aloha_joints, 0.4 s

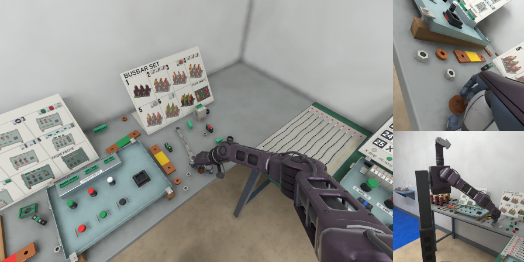R joints 50 27 -87 54 104 -29 -55, 526 -94 -2, 0 1 -100, 50 86 0, 24, tips 13 14 90, 13 65 91, 5 37 62, -8 34 55, -18 32 50. Torso joints 817. Base. Head -9 49. Camera 129 -14 716, 65 -10 -75, -15 -99 0
[0.877, 0.470, -1.515, 0.940, 1.816, -0.501, -0.957, 0.30, 0.013, 0.014, 0.090, 0.013, 0.065, 0.091, 0.005, 0.037, 0.062, -0.008, 0.034, 0.055, -0.018, 0.032, 0.050, 0.817, 0.000, 0.000, 0.000, -0.151, 0.852]

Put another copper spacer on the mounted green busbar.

[0.878, 0.474, -1.519, 0.949, 1.811, -0.496, -0.948, 0.22, 0.013, 0.018, 0.090, 0.013, 0.060, 0.091, 0.005, 0.037, 0.062, -0.008, 0.034, 0.055, -0.018, 0.032, 0.050, 0.817, 0.000, 0.000, 0.000, -0.151, 0.852]
